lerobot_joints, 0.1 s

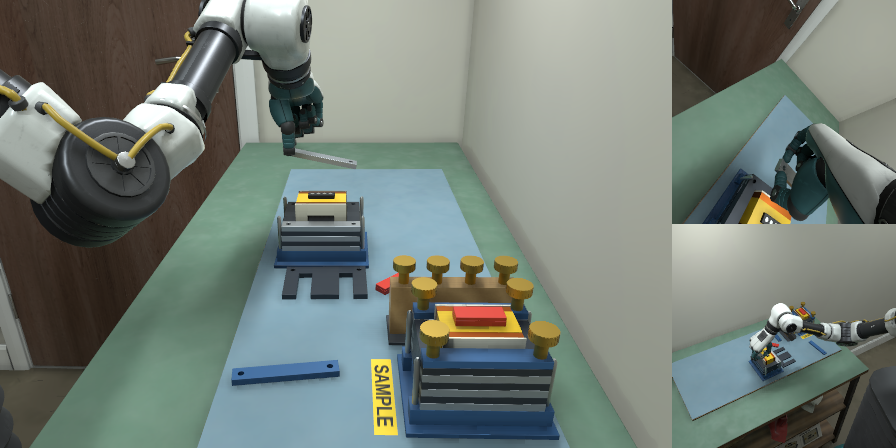R joints 20 36 102 44 -84 -16, 508 -387 152, -1 -10 -100, 92 39 -4, 6, tips 19 31 107, 18 60 108, 6 45 63, -10 43 56, -22 42 51. Torso joints 385. Base. Camera -217 -748 398, 85 34 -41, 37 -93 -1
{"j1.pos": 19.9, "j2.pos": 36.4, "j3.pos": 101.9, "j4.pos": 43.9, "j5.pos": -83.7, "j6.pos": -15.9, "grip.pos": 6, "thumb_x.pos": 18.7, "thumb_y.pos": 31.1, "thumb_z.pos": 107.4, "index_x.pos": 18.4, "index_y.pos": 60.0, "index_z.pos": 108.4, "middle_x.pos": 6.2, "middle_y.pos": 44.7, "middle_z.pos": 62.7, "ring_x.pos": -10.1, "ring_y.pos": 43.4, "ring_z.pos": 55.6, "little_x.pos": -22.2, "little_y.pos": 42.1, "little_z.pos": 50.9, "t1.pos": 385.2, "forward.pos": 0.0, "left.pos": 0.0, "turn_left.pos": 0.0}

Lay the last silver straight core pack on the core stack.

{"j1.pos": 19.1, "j2.pos": 36.7, "j3.pos": 102.0, "j4.pos": 44.1, "j5.pos": -83.0, "j6.pos": -16.0, "grip.pos": 0, "thumb_x.pos": 20.0, "thumb_y.pos": 51.8, "thumb_z.pos": 95.1, "index_x.pos": 21.7, "index_y.pos": 41.4, "index_z.pos": 96.3, "middle_x.pos": 6.3, "middle_y.pos": 44.8, "middle_z.pos": 62.7, "ring_x.pos": -10.3, "ring_y.pos": 43.7, "ring_z.pos": 55.4, "little_x.pos": -21.6, "little_y.pos": 41.7, "little_z.pos": 50.9, "t1.pos": 385.2, "forward.pos": 0.0, "left.pos": 0.0, "turn_left.pos": 0.0}
